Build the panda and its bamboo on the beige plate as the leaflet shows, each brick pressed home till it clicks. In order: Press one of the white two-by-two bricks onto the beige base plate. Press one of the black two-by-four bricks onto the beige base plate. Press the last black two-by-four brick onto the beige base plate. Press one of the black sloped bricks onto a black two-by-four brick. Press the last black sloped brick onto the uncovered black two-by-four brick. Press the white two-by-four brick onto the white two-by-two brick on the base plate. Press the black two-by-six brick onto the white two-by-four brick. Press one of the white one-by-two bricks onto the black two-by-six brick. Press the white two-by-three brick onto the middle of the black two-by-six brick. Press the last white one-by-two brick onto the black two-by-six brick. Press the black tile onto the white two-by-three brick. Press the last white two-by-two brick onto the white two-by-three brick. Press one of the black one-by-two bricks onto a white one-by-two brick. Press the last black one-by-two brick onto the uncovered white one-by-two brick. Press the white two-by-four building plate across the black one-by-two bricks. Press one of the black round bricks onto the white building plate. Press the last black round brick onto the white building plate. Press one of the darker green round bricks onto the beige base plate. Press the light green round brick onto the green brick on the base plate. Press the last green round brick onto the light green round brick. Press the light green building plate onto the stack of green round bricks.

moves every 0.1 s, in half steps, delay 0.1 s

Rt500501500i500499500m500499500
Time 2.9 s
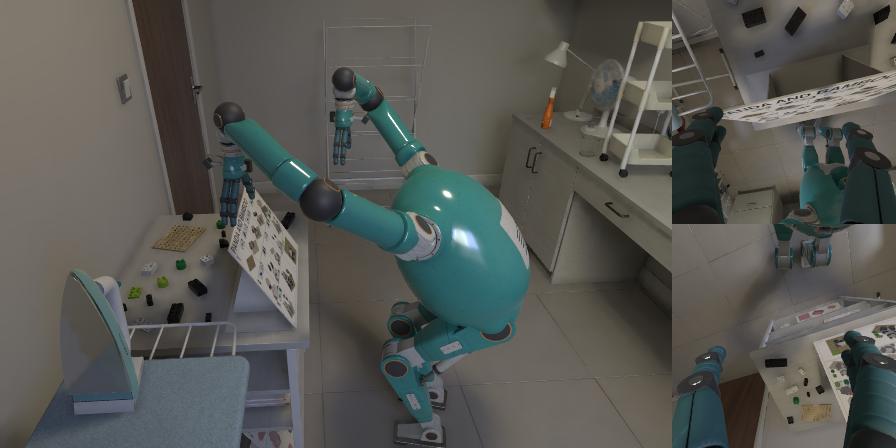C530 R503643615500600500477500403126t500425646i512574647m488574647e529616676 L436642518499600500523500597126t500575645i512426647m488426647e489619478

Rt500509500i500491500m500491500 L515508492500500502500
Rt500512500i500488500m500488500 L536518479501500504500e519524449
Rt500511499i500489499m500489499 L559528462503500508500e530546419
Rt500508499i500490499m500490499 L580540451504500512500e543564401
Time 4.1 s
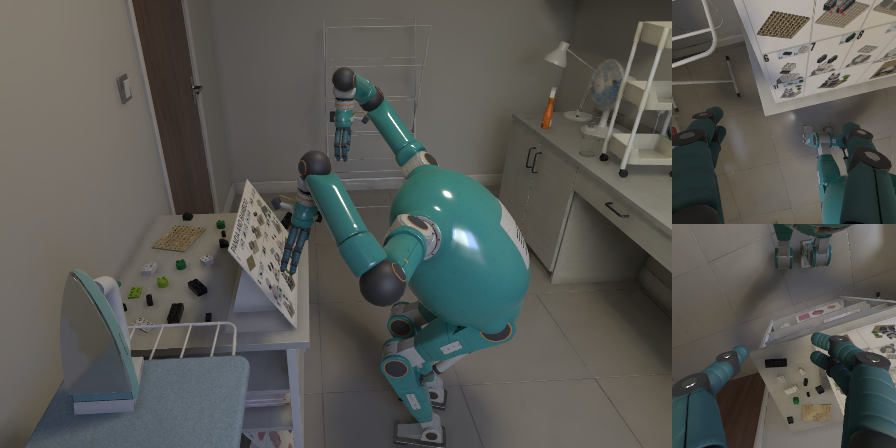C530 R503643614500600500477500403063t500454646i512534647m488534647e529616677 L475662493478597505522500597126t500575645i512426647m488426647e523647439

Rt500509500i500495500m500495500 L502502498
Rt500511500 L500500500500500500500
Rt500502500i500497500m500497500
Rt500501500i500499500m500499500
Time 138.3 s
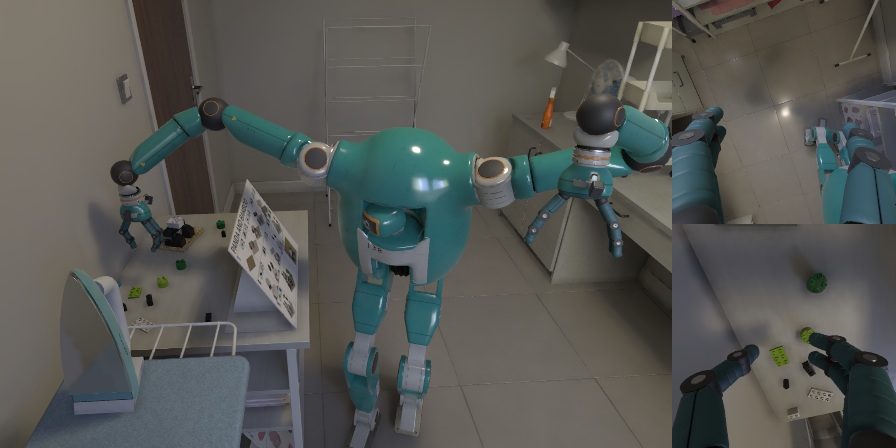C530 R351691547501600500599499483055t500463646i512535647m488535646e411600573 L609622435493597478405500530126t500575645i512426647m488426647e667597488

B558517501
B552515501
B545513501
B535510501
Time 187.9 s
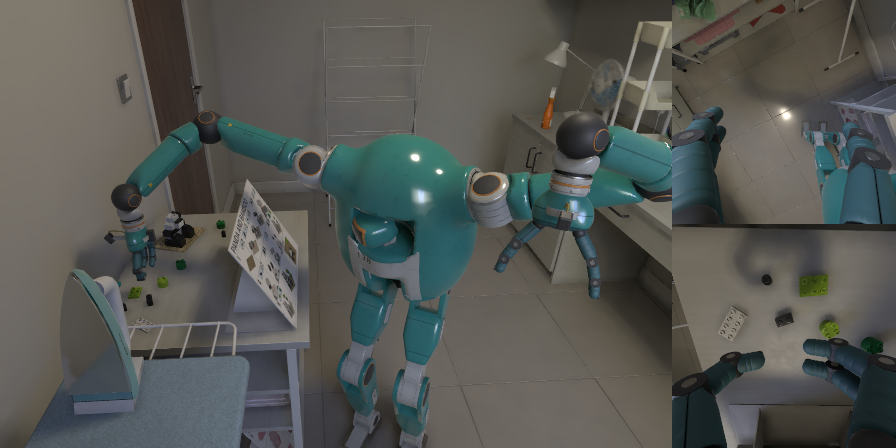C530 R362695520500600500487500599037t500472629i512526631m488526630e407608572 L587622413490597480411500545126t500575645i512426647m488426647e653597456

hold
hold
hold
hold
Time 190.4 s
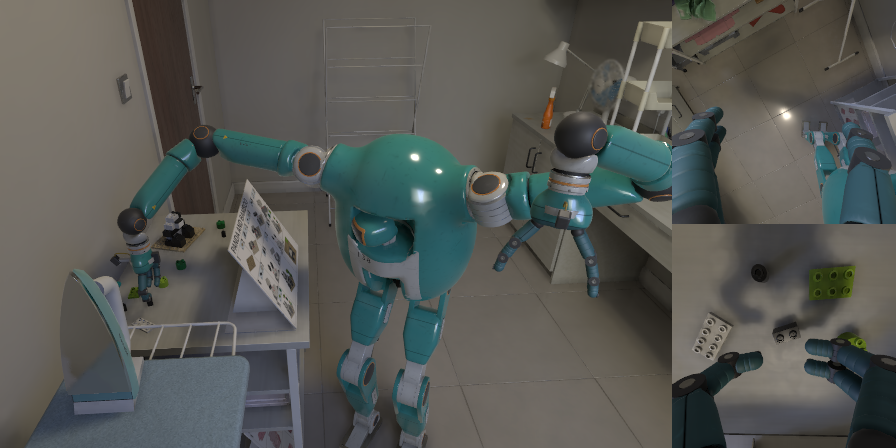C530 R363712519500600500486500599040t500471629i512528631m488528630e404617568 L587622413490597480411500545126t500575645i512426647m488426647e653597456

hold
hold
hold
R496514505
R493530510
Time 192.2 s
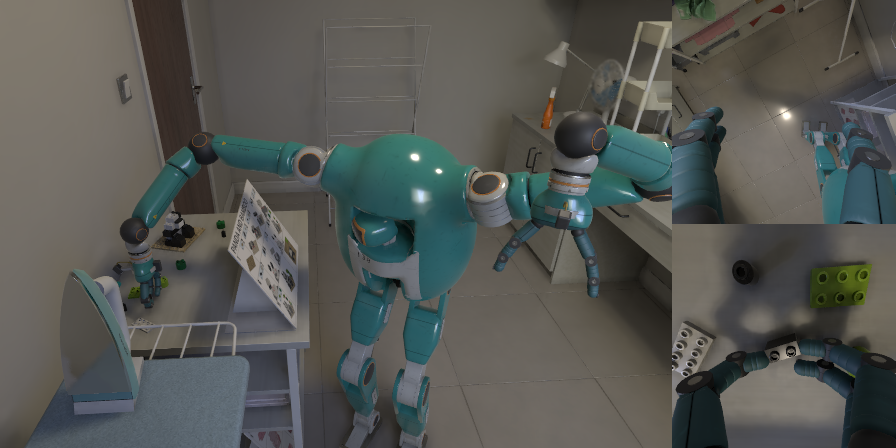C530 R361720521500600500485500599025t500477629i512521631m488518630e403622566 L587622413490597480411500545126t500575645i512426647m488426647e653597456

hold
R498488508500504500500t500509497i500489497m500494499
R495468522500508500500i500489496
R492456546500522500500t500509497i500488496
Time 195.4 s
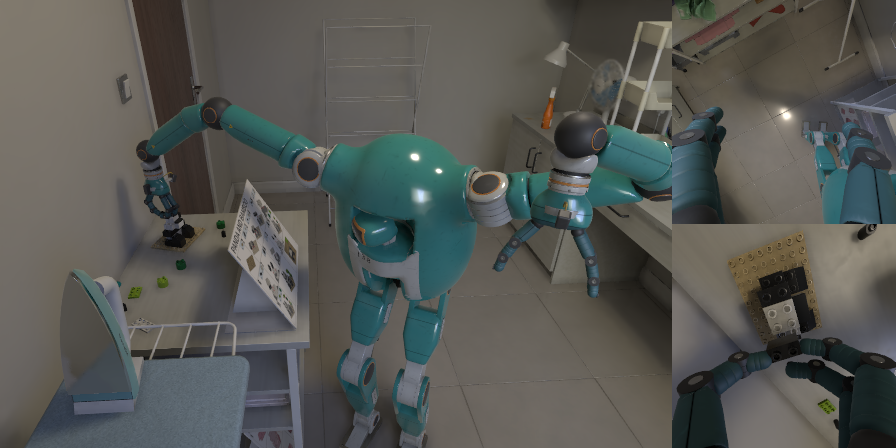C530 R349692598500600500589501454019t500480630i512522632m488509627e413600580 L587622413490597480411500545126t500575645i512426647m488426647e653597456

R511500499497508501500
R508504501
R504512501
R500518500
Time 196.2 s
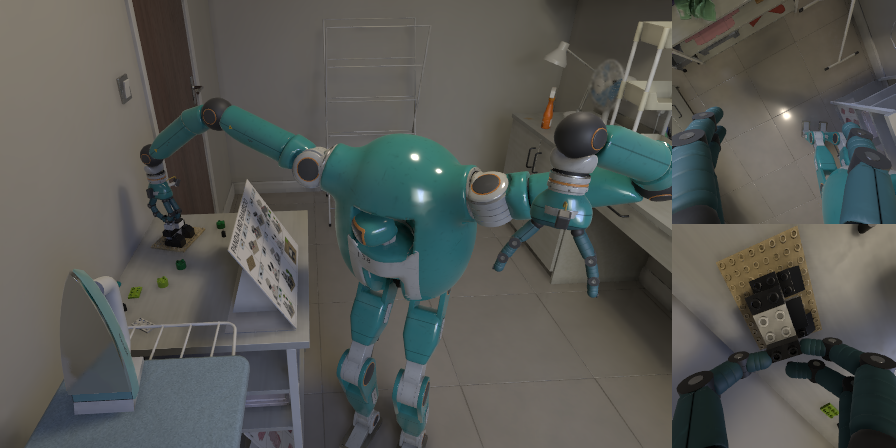C530 R351697599499600499587500451019t500480630i512522632m488509627e413601580 L587622413490597480411500545126t500575645i512426647m488426647e653597456

R500510500
R500512500
R500516500
R500518500
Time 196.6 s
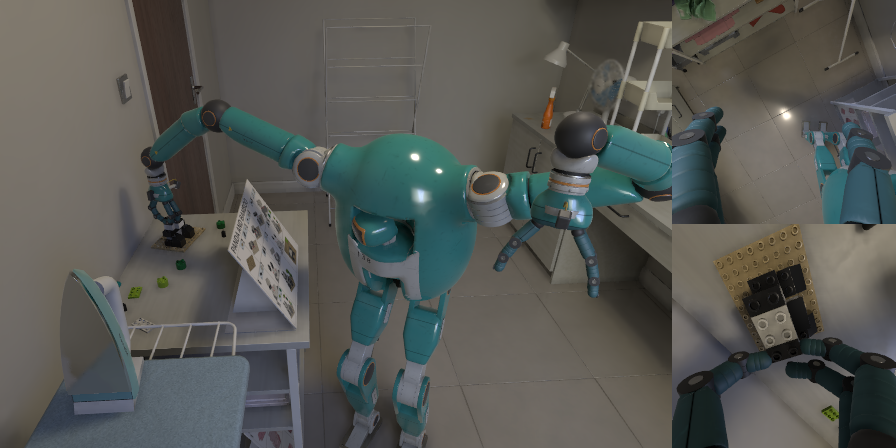C530 R351699599499600499587501450019t500480629i512522632m488509627e412603580 L587622413490597480411500545126t500575645i512426647m488426647e653597456

R500514500
R500514500
Rt500509497
R502510501
R502506501
hold
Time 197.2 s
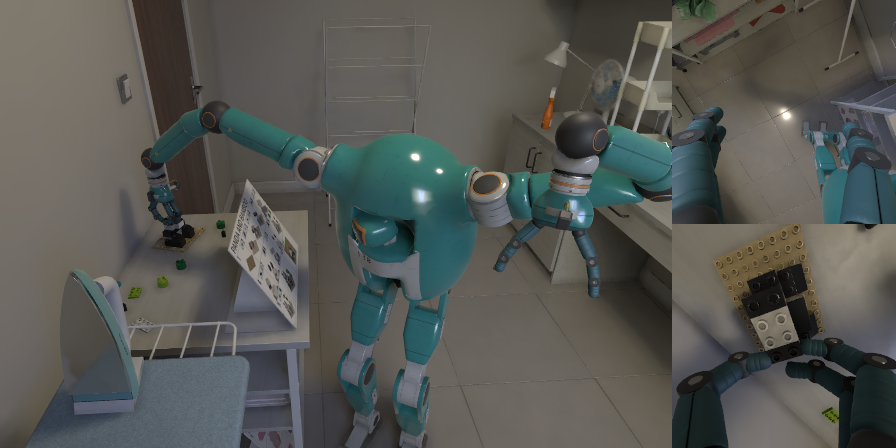C530 R351699599499600500587501451019t500480629i512523631m488509627e412603580 L587622413490597480411500545126t500575645i512426647m488426647e653597456

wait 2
R500504500t500505499i500491497
R500502500t500500499i500499500
R502500501t500498500i500501500m500502500
Rt500497500i500503500m500503500
R500498500t500496500i500504500m500505500
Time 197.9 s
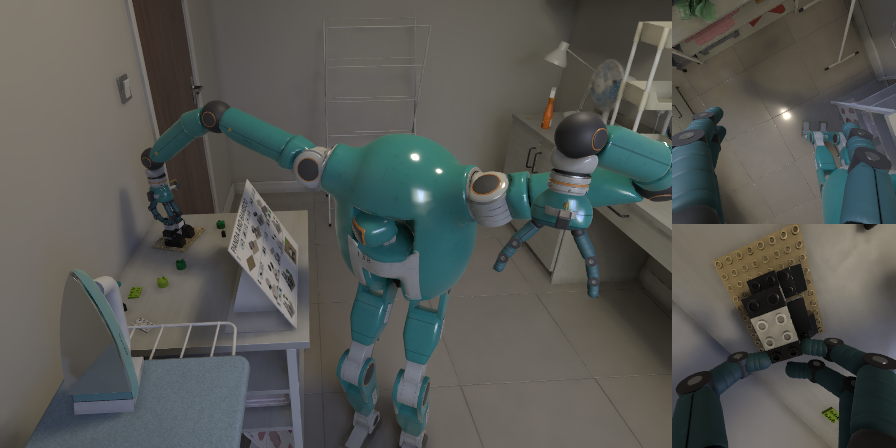C530 R351699599499600499587501450021t500478629i512524632m488509627e412602580 L587622413490597480411500545126t500575645i512426647m488426647e653597456

R501492498t500492500i500508499m500513501
R501474490t500492501m500516502
R502462473500496500500i500502499m500514502
R510476438500486500500t500498501m500509502
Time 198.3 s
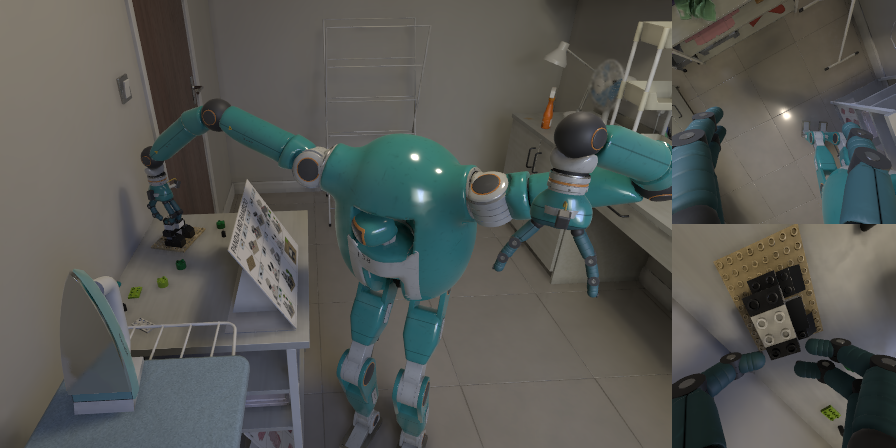C530 R351695597499600499587501451039t500470630i512531631m488523629e414599580 L587622413490597480411500545126t500575645i512426647m488426647e653597456

R516498406500472500500
R516514392500462500500t500500499
R515522389500456500500
R517526390498450499500
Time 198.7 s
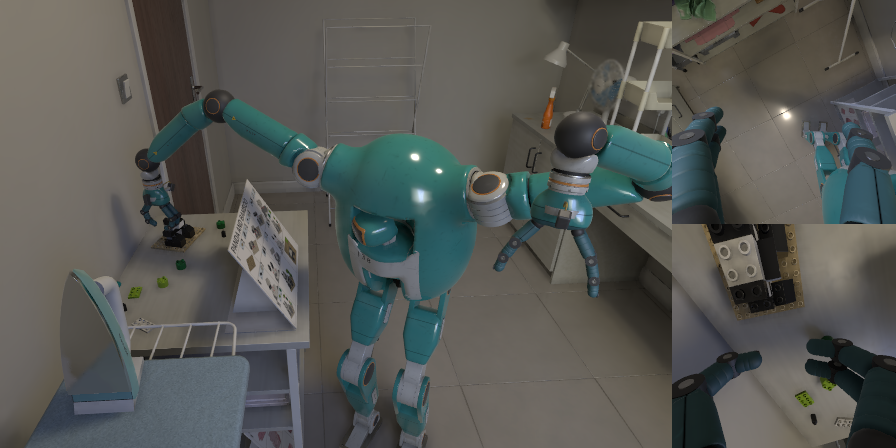C530 R354695577499600500596501471043t500469630i512530630m488529630e415595578 L587622413490597480411500545126t500575645i512426647m488426647e653597456

R517524390498446499500
R517522390500442500500
R517524388499440502500
R517524388499440502500
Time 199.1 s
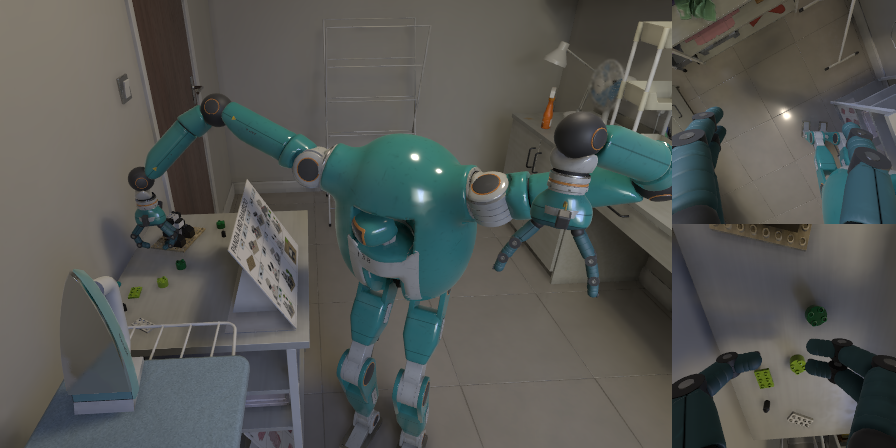C530 R357701553500600500599500513043t500469629i512529630m488529630e412600576 L587622413490597480411500545126t500575645i512426647m488426647e653597456

R517524390500440500500
R515524389500440500500
R515524389500442500500
R517524390500446500500
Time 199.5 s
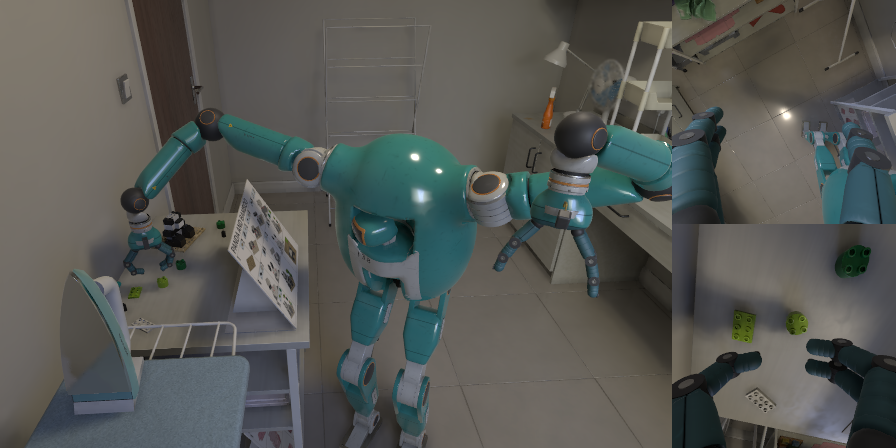C530 R360706529500600500584500555043t500469629i512529630m488529630e406612572 L587622413490597480411500545126t500575645i512426647m488426647e653597456

R517524390499450502500e477566455
R516524394499456502500e481560443
R516522400500464500500
R514518423500474500500
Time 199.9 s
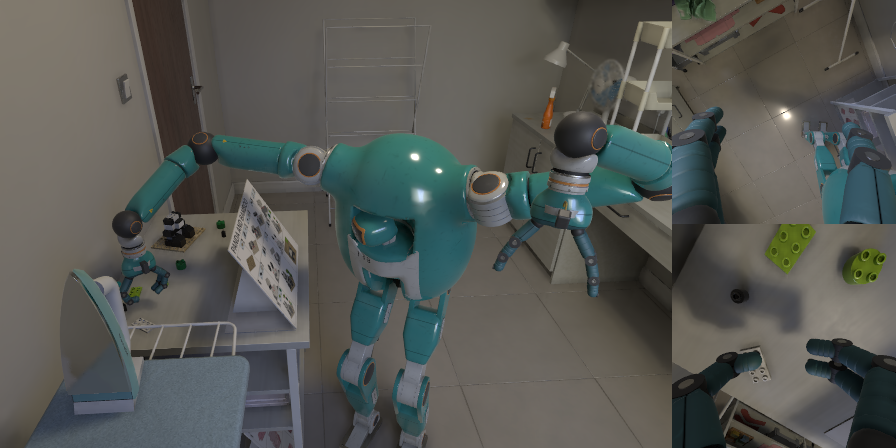C530 R363712506500600500559500580043t500469629i512529630m488529630e402626560 L587622413490597480411500545126t500575645i512426647m488426647e652597456

R507510446500484500500
R504506474
R502504488500498500500
hold
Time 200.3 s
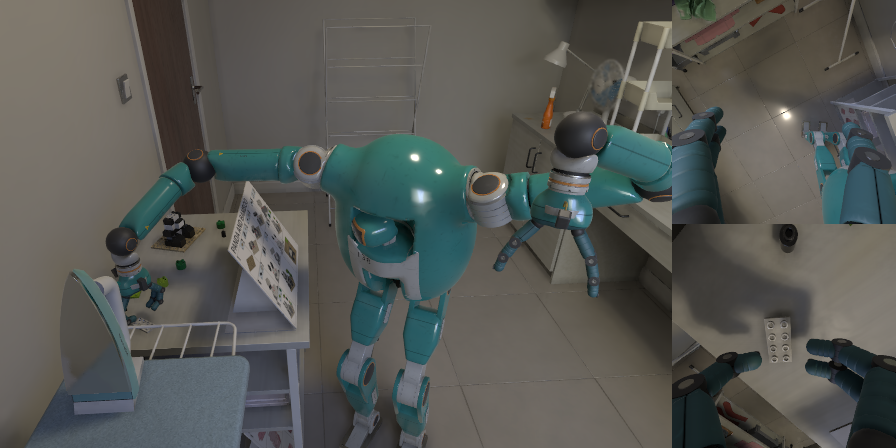C530 R365714496500600501551499586043t500469629i512529630m488529630e401631555 L587622413490597480411500545126t500575645i512426647m488426647e653597456

hold
hold
R499520497
R496536494
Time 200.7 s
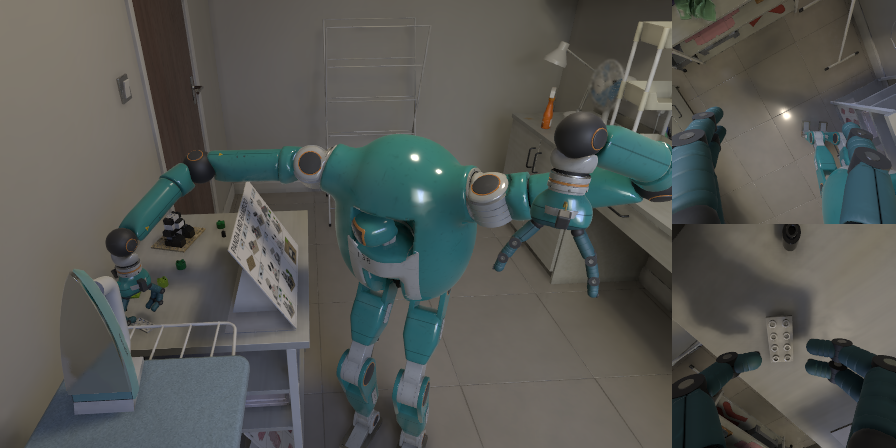C530 R365715495500600500551500586043t500469629i512529630m488529630e401632554 L587622413490597480411500545126t500575645i512426647m488426647e653597456

R497542495500498500500
R499534497
R498522499
R500510500
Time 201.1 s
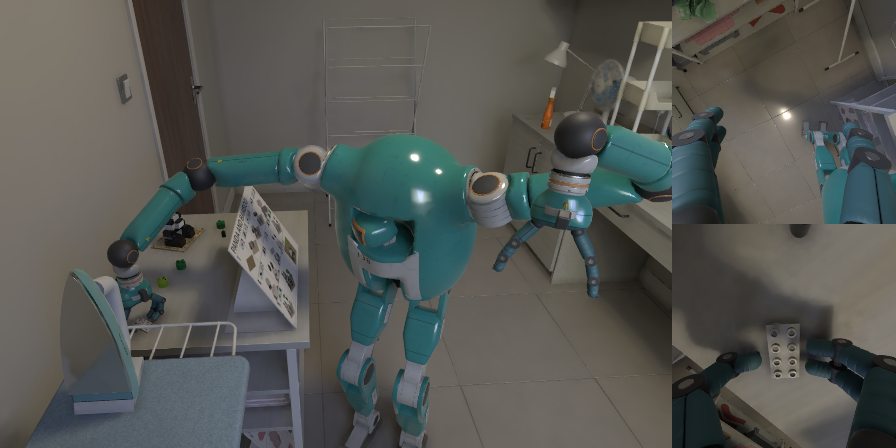C530 R364722495500600500550500587043t500469629i512529630m488529630e401636552 L587622413490597480411500545126t500575645i512426647m488426647e653597456

R500504500
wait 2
Rt500509501i500492501m500492501
Rt500513501i500489501m500488501
Ri500488500m500488500
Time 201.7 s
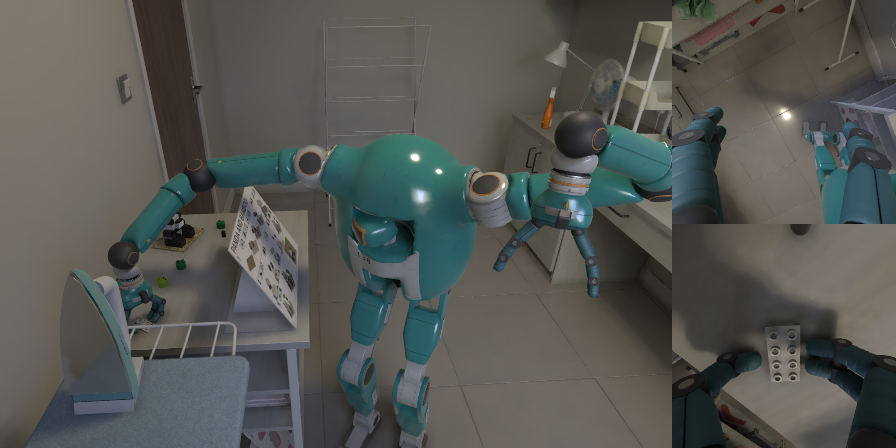C530 R364723495500600500550500587035t500474630i512526630m488525631e401636552 L587622413490597480411500545126t500575645i512426647m488426647e653597456

Rt500505500i500493500m500495500
Rt500498498i500498498m500498498
Rt500501496i500496497m500495497
Rt500503496m500495497
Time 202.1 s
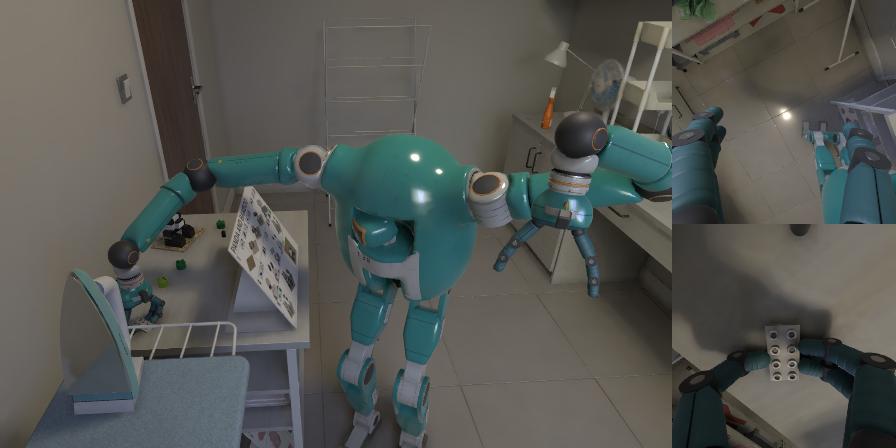C530 R364722495500600500550500587027t500477630i512521631m488521631e401636552 L587622413490597480411500545126t500575645i512426647m488426647e653597456

Rt500507497i500494498m500493498
R498488506500502500500
R498468518500504500500t500507498i500494498
R495450542500508500500t500509497i500494498m500493498
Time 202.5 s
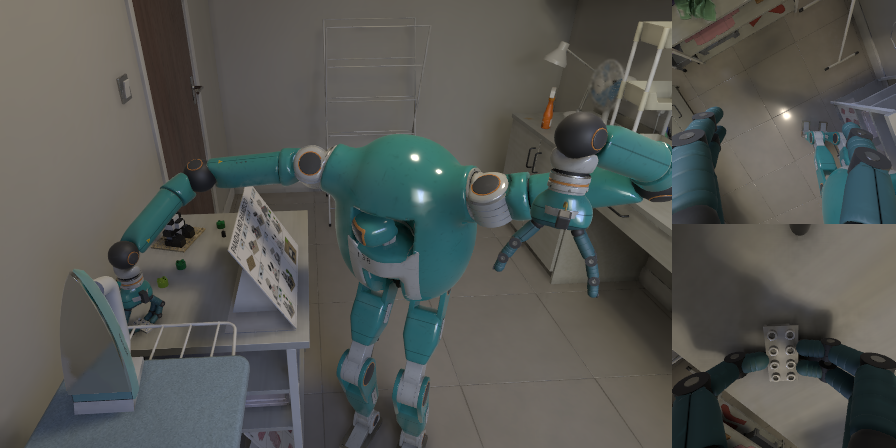C530 R364721496500600500551500586025t500477629i512519630m488519630e401634554 L587622413490597480411500545126t500575645i512426647m488426647e653597456

R491442573500516500500i500493498m500492497
R489444593500526500500t500510496
R489446599500530500500
R488446601501534498500
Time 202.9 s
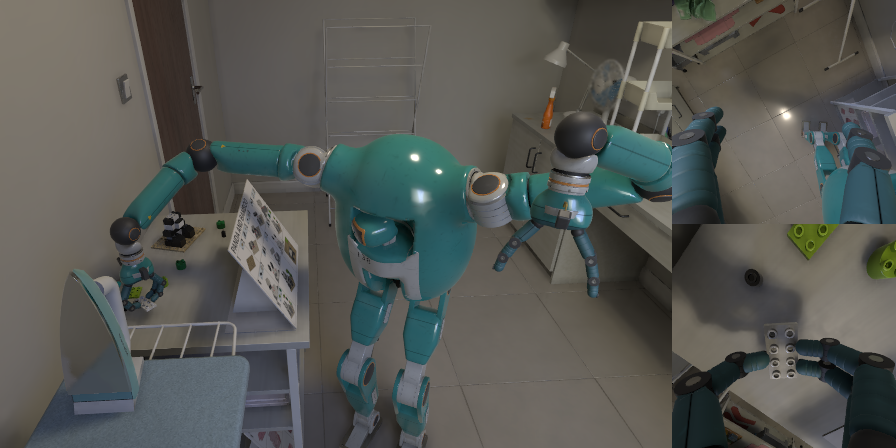C530 R362709512499600500563500578025t500477630i512519630m488519631e404619567 L587622413490597480411500545126t500575645i512426647m488426647e653597456

R488446601501538498500
R490448602501540498500
R490450604501542498500
R487454605500544500500
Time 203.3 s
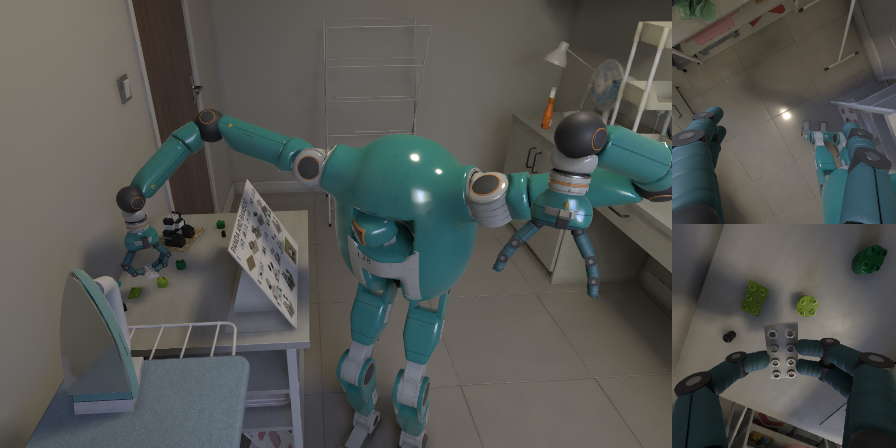C530 R360698533500600500582500557025t500477630i512519631m488519631e411601575 L587622413490597480411500545126t500575645i512426647m488426647e653597456

R488462608500544500500
R490472610501544498500e527460519
R487480611501542498500
R486488613501542498500
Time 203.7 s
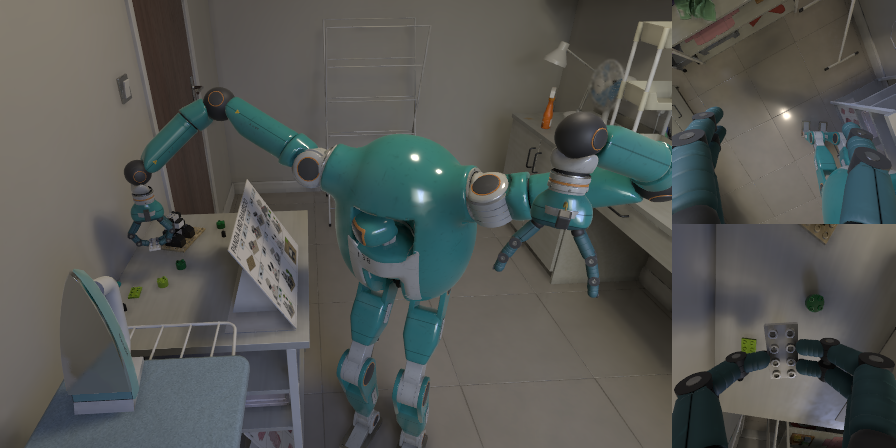C530 R358690557500600500596500527025t500477630i512519631m488519631e417591579 L587622413490597480411500545126t500575645i512426647m488426647e653596456

R488498614503540499500
R486502613502538501500
R486504613502536501500
R487504611500532500500
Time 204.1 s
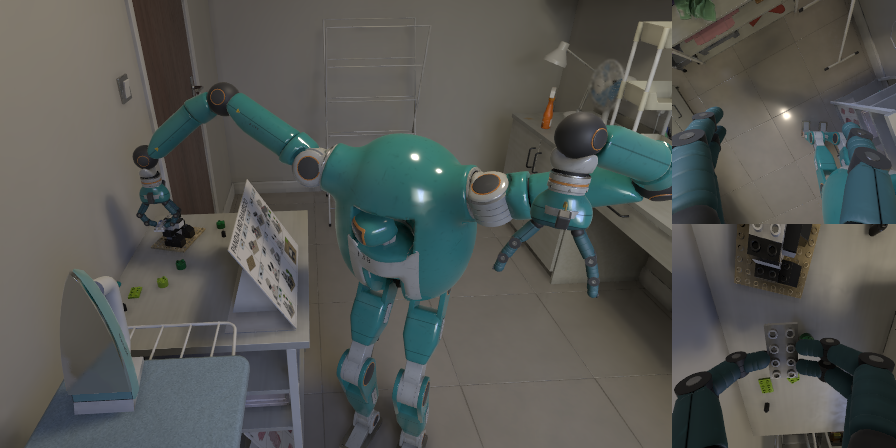C530 R356689582500600500600500498025t500477630i512519631m488519631e418591581 L587622413490597480411500545126t500575645i512426647m488426647e653597456

R488504608500528500500
R490506589502520501500
R493510561502512501500
R497512535
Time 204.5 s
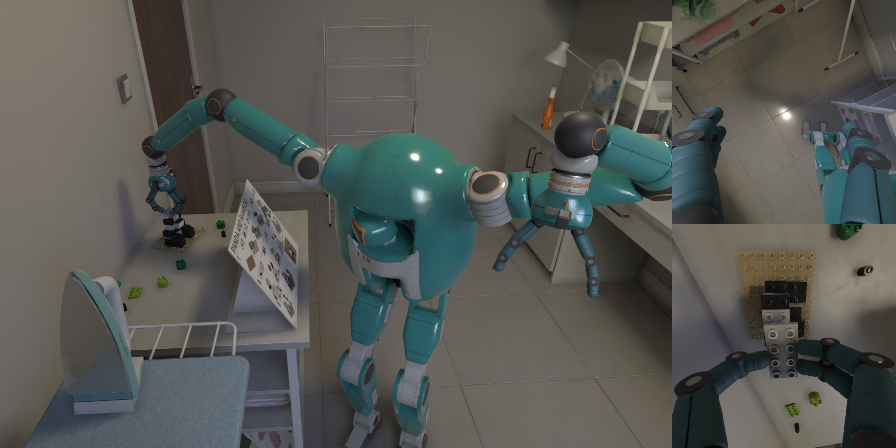C530 R354689601500600500598500481025t500477630i512519631m488519631e416596582 L587622413490597480411500545126t500575645i512426647m488426647e653597456

R499508516500502500500
R500504506
hold
hold
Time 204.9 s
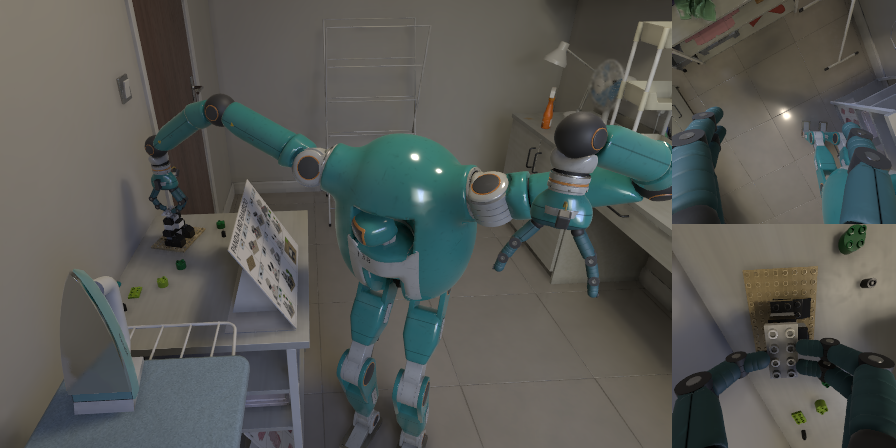C530 R353691606500600500598500478025t500477630i512519631m488519631e415599582 L587622413490597480411500545126t500575645i512426647m488426647e653597456

hold
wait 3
Ri500492497m500491495
hold
hold
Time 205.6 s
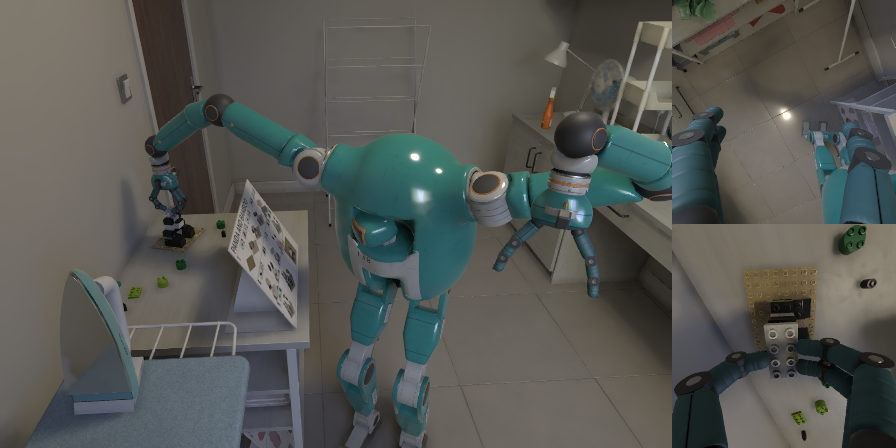C530 R353691606500600500598500478025t500477630i512519631m488519631e415599582 L587622413490597480411500545126t500575645i512426647m488426647e653597456

R500506500
R501512498498500499500
R503512499
R501510498
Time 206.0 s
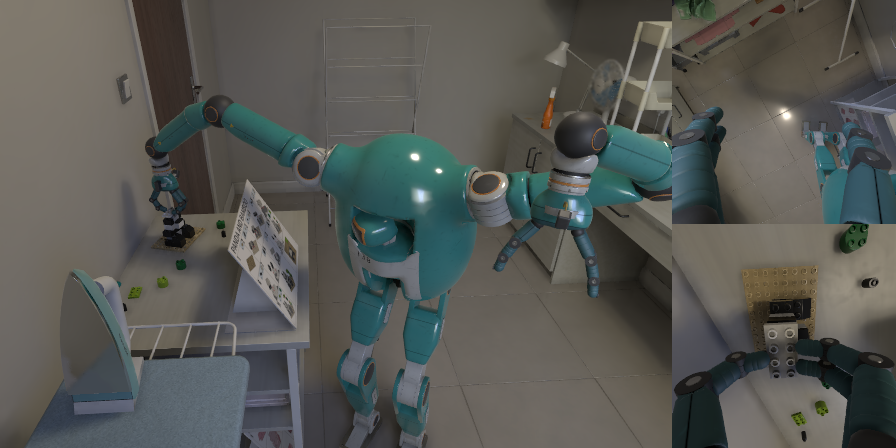C530 R354693606500600499598500478025t500477630i512519631m488519631e414600582 L587622413490597480411500545126t500575645i512426647m488426647e653597456

R501510498
R500510500
R502512501
R500518500
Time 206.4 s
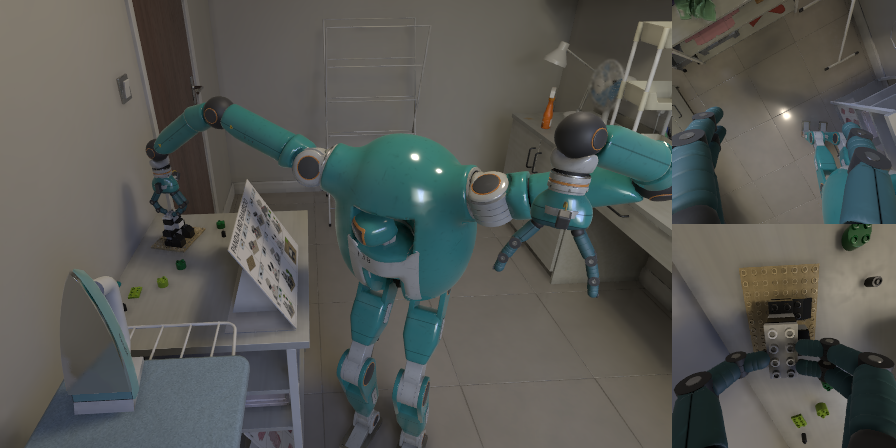C530 R354694606500600499598500478025t500477630i512519630m488519631e414600582 L587622413490597480411500545126t500575645i512426647m488426647e653597456

R500528500
R502538501
R502536501
hold
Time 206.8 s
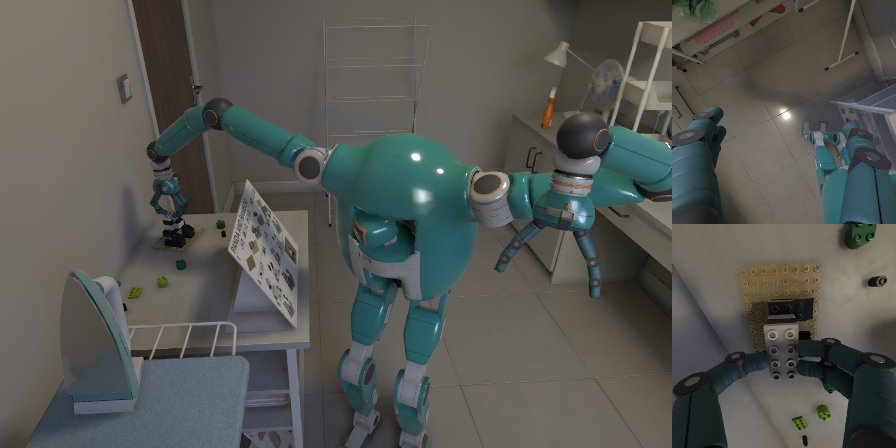C530 R353696606499600500598501478026t500477628i512520629m488520629e413601581 L587622412490597480411500545126t500575645i512426647m488426647e653596456

R500518500
R500508500
R502506501
R502506501
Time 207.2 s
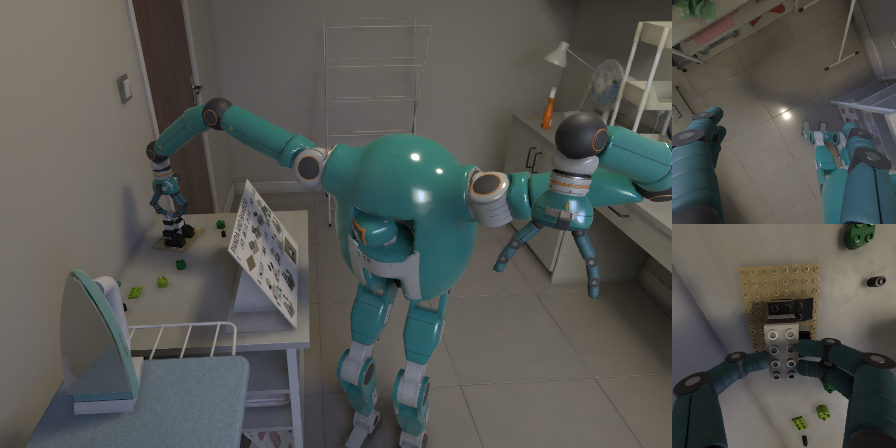C530 R353695606500600499598500478025t500477629i512520630m488520630e413601581 L587622413490597480411500545126t500575645i512426647m488426647e653597456

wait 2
R502504501t500505498i500495499m500495499
R502502501t500500499i500499500m500499500
Rt500499500i500502500m500502500
Rt500497500i500503500m500504500
Rt500496501i500505500m500505500
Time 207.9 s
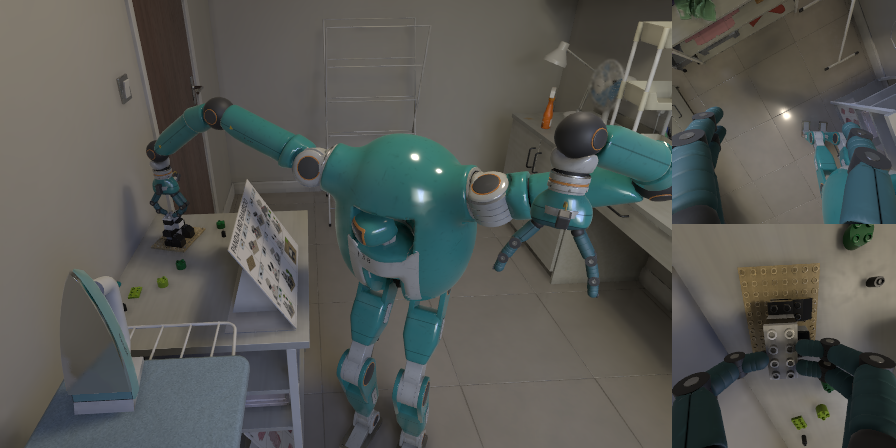C530 R354695606500600499598500478027t500476629i512520630m488520630e413601581 L587622413490597480411500545126t500575645i512426647m488426647e653597456

Rt500494501i500506500m500506500
Rt500497500i500505500m500505500
hold
hold
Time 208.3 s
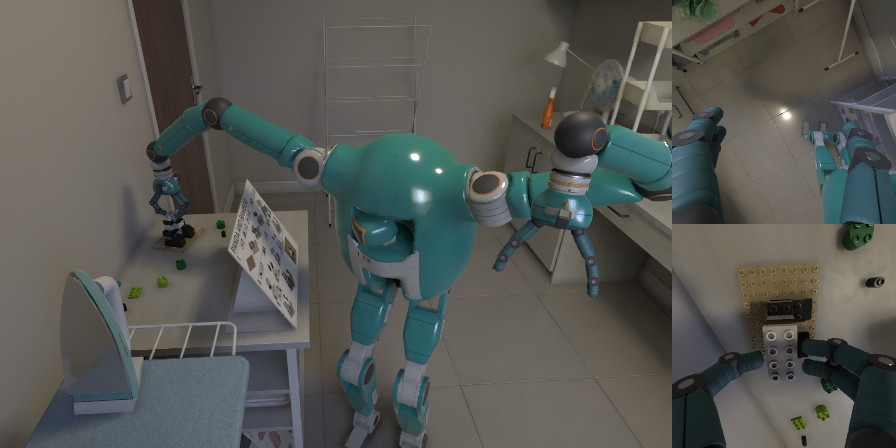C530 R354696606500600499598500478038t500471629i512526630m488526630e413601581 L587622413490597480411500545126t500575645i512426647m488426647e653597456

hold
R498494499
R499488497
R498478480500498500500
R497470457500496500500
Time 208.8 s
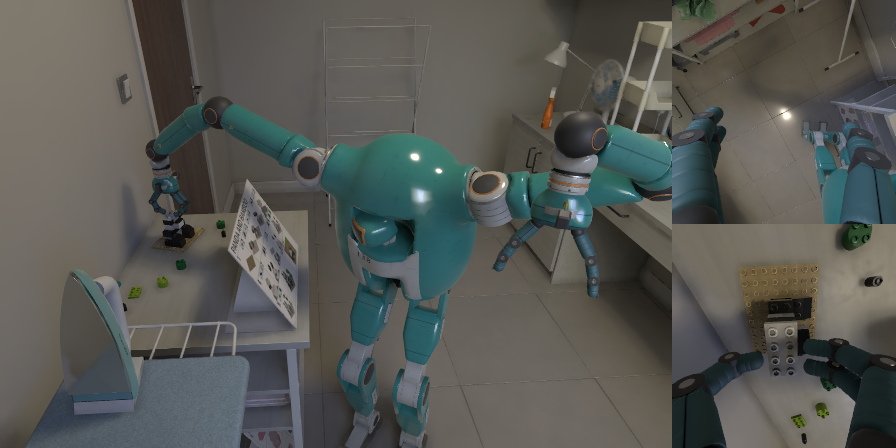C530 R354694605500600499598500478039t500471629i512527630m488527630e414600582 L587622413490597480411500545126t500575645i512426647m488426647e653597456

R495472425500490500500
R495480398500482500500e513476500
R493484384500476500500
R492486382500472500500
